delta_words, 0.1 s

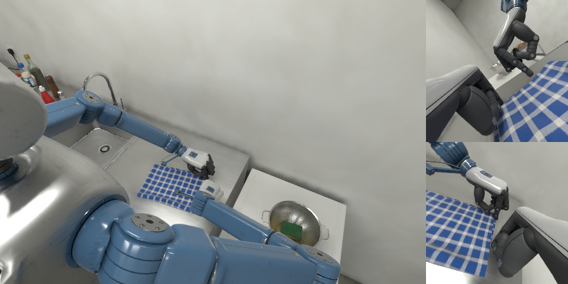R -20 1057 618, -18 98 13, 45 -4 89, 0, tips 30 62 114, 25 67 176, 9 62 106, -14 57 94, -31 55 85. L 5 1070 747, 44 87 -23, -78 50 38, 0, tips 30 -62 114, 25 -66 176, 9 -62 105, -15 -58 94, -31 -55 85. Camera 1149, 2 72 69, 100 -3 0

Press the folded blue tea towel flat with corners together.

R up 1 tipaway 0t500501500i499502501m500500501r500500500l500500500 L right 1 up 12 near 1 tipaway 0 open 1t501500500i499495502m500500500r500500500l500500500
